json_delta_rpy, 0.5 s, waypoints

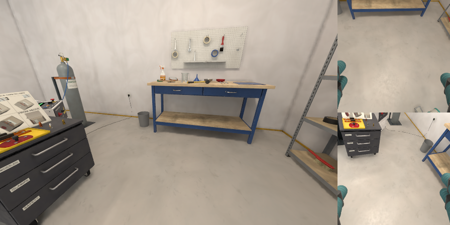R 484 -211 1325, 56 55 -62, 81 -53 27, 126, tips 0 -75 146, 12 74 147, -12 74 147. L 442 311 1291, 56 -39 -73, -47 -88 11, 126, tips 0 75 145, 12 -74 147, -12 -74 147. Base. Head 0 20. Camera 201 0 1064, 94 0 -34, 0 -100 0

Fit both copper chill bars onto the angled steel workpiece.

{"right": {"position": {"x": -0.5, "y": -0.2, "z": 0.2}}, "left": {"position": {"x": -0.7, "y": -0.3, "z": 0.0}}, "base": {"forward": 15.1, "left": 23.4, "turn_left": 0.6}}
